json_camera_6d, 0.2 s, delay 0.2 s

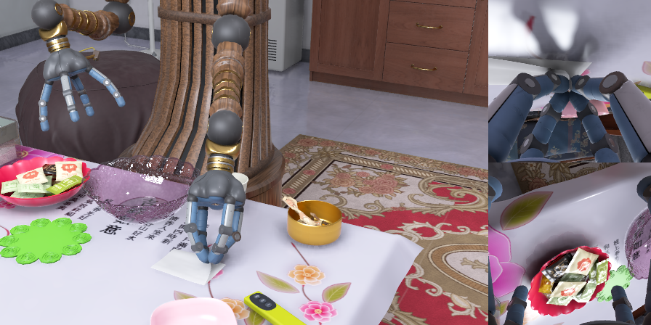R -446 -136 1830, 30 94 14, 5 14 -99, 195, tips 0 -110 179, 109 0 179, 0 109 179, -109 0 179. L -71 194 1390, -10 96 -27, 84 23 50, 6, tips 0 12 178, 12 -1 178, 0 -13 178, -12 0 178. Camera 778, 1 -91 -41
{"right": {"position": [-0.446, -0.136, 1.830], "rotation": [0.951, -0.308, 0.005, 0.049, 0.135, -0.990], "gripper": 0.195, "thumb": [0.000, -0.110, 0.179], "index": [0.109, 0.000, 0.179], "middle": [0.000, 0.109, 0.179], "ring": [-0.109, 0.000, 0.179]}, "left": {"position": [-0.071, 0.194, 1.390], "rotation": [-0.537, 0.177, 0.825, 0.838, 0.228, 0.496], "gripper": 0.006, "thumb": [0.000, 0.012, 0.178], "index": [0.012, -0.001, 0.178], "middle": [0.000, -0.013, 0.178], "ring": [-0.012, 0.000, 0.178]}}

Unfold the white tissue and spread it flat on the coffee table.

{"right": {"position": [-0.446, -0.136, 1.830], "rotation": [0.952, -0.307, 0.006, 0.050, 0.136, -0.990], "gripper": 0.195, "thumb": [0.000, -0.110, 0.179], "index": [0.109, 0.000, 0.179], "middle": [0.000, 0.109, 0.179], "ring": [-0.109, 0.000, 0.179]}, "left": {"position": [-0.073, 0.180, 1.380], "rotation": [-0.537, 0.177, 0.825, 0.838, 0.228, 0.497], "gripper": 0.000, "thumb": [0.000, 0.010, 0.177], "index": [0.009, 0.000, 0.176], "middle": [0.000, -0.009, 0.176], "ring": [-0.008, 0.000, 0.176]}}
